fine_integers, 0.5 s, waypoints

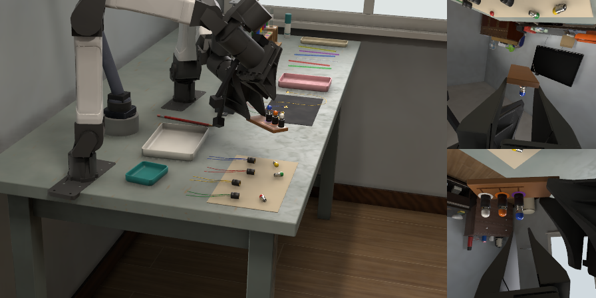R 428 -87 182, 46 61 -65, -86 49 -14, 20. L 391 -67 124, 77 -61 -21, 62 79 -2, 41. Camera 864 -1654 714, -30 87 -38, 94 34 3
42763,-8692,18192,-12237,19578,3814,1988,39073,-6700,12355,5799,17163,-4903,4087

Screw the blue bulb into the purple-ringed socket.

40572,-14212,17629,-17095,21850,1275,1988,36830,-12465,11341,5888,16952,-2403,3087
